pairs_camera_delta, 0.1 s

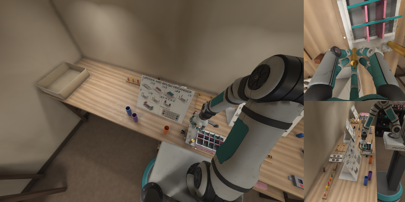R 332 183 838, 0 56 83, -100 4 -2, 29, tips 0 -23 147, 21 -7 146, 13 18 146, -13 18 146, -21 -7 147. Base. Camera 1676, 0 -55 -83

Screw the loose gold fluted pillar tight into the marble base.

position x=+0 y=+0 z=+1 rotation rx=+0.0 ry=+0.2 rz=+0.2 grip=-1 thumb thumb_x=+0 thumb_y=+1 thumb_z=+0 index index_x=+0 index_y=+0 index_z=+0 middle middle_x=+0 middle_y=+0 middle_z=+0 ring ring_x=+0 ring_y=+0 ring_z=+0 little little_x=+1 little_y=+1 little_z=+0 | base forward=+0 left=+0 turn_left=+0.0
